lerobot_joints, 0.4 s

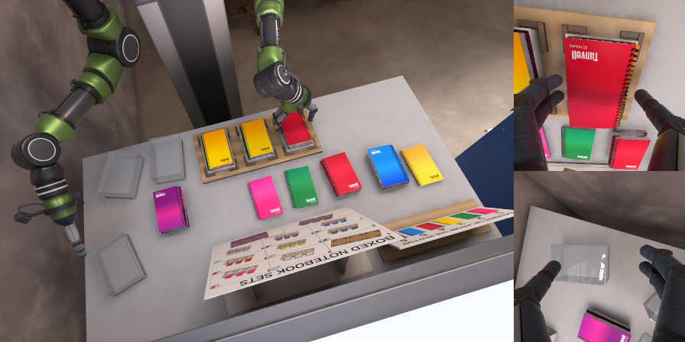R joints 32 -12 112 34 -55 111, 468 -421 160, 31 -29 -91, -91 -37 -19, 102, tips 0 -60 146, 12 59 147, -12 59 146. L joints -15 -29 114 -39 -95 -75, 265 244 65, 1 1 -100, 1 100 1, 92, tips 0 55 145, 12 -54 147, -12 -54 147. Torso joints 760. Base. Camera 755 26 881, -40 6 -91, 27 96 -6
{"right_j1.pos": 32.4, "right_j2.pos": -12.2, "right_j3.pos": 112.3, "right_j4.pos": 33.5, "right_j5.pos": -55.3, "right_j6.pos": 110.9, "right_grip.pos": 81, "right_thumb_x.pos": 0.0, "right_thumb_y.pos": -59.8, "right_thumb_z.pos": 145.5, "right_index_x.pos": 11.5, "right_index_y.pos": 58.7, "right_index_z.pos": 146.7, "right_middle_x.pos": -11.5, "right_middle_y.pos": 59.5, "right_middle_z.pos": 146.4, "left_j1.pos": -15.0, "left_j2.pos": -29.3, "left_j3.pos": 114.2, "left_j4.pos": -39.2, "left_j5.pos": -94.7, "left_j6.pos": -75.4, "left_grip.pos": 73, "left_thumb_x.pos": 0.0, "left_thumb_y.pos": 55.1, "left_thumb_z.pos": 145.5, "left_index_x.pos": 11.5, "left_index_y.pos": -54.1, "left_index_z.pos": 146.7, "left_middle_x.pos": -11.5, "left_middle_y.pos": -53.9, "left_middle_z.pos": 146.9, "t1.pos": 759.8, "forward.pos": 0.0, "left.pos": 0.0, "turn_left.pos": 0.0}

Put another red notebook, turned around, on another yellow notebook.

{"right_j1.pos": 32.4, "right_j2.pos": -12.2, "right_j3.pos": 112.3, "right_j4.pos": 33.5, "right_j5.pos": -55.3, "right_j6.pos": 110.9, "right_grip.pos": 81, "right_thumb_x.pos": 0.0, "right_thumb_y.pos": -60.0, "right_thumb_z.pos": 145.5, "right_index_x.pos": 11.5, "right_index_y.pos": 59.1, "right_index_z.pos": 146.7, "right_middle_x.pos": -11.5, "right_middle_y.pos": 59.9, "right_middle_z.pos": 146.5, "left_j1.pos": -10.9, "left_j2.pos": -26.8, "left_j3.pos": 120.5, "left_j4.pos": -40.5, "left_j5.pos": -99.1, "left_j6.pos": -84.1, "left_grip.pos": 77, "left_thumb_x.pos": 0.0, "left_thumb_y.pos": 58.1, "left_thumb_z.pos": 145.5, "left_index_x.pos": 11.5, "left_index_y.pos": -57.1, "left_index_z.pos": 146.7, "left_middle_x.pos": -11.5, "left_middle_y.pos": -56.9, "left_middle_z.pos": 146.9, "t1.pos": 759.8, "forward.pos": 0.1, "left.pos": -0.1, "turn_left.pos": 0.0}
